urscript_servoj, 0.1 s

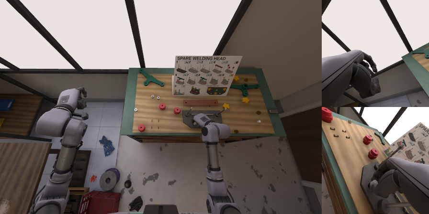R joints -10 4 110 22 -67 -31, 406 -234 52, 0 0 -100, 87 50 0, 9, tips 15 35 124, 22 60 125, 5 59 125, -12 42 56, -28 39 51. L joints -7 33 134 6 -72 34, 470 380 311, 33 7 -94, -92 -19 -34, 4, tips 15 -32 108, 22 -60 109, 5 -44 74, -11 -40 66, -27 -38 59. Torso joints 606. Base. Head 0 69. Camera 216 0 854, 36 0 -93, 0 -100 0
servoj([-0.1786, 0.0643, 1.9157, 0.3856, -1.1707, -0.5399]) # right
rq_move(231) # right
set_thumb([0.015, 0.035, 0.124]) # right
set_index([0.022, 0.060, 0.125]) # right
set_middle([0.005, 0.059, 0.125]) # right
set_ring([-0.012, 0.042, 0.056]) # right
set_little([-0.028, 0.039, 0.051]) # right
servoj([-0.1162, 0.5782, 2.3328, 0.1081, -1.2519, 0.5886]) # left
rq_move(244) # left
set_thumb([0.015, -0.032, 0.108]) # left
set_index([0.022, -0.060, 0.109]) # left
set_middle([0.005, -0.044, 0.074]) # left
set_ring([-0.011, -0.040, 0.066]) # left
set_little([-0.027, -0.038, 0.059]) # left
set_torso([0.606])
set_base([0.000, 0.000, 0.0000])
set_head([0.0024, 1.1981])

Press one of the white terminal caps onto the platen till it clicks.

servoj([-0.1791, 0.0635, 1.9074, 0.3859, -1.1621, -0.5432]) # right
rq_move(255) # right
set_thumb([0.016, 0.047, 0.120]) # right
set_index([0.021, 0.053, 0.123]) # right
set_middle([0.005, 0.052, 0.122]) # right
set_little([-0.027, 0.039, 0.051]) # right
rq_move(245) # left
set_thumb([0.015, -0.033, 0.108]) # left
set_ring([-0.011, -0.040, 0.065]) # left
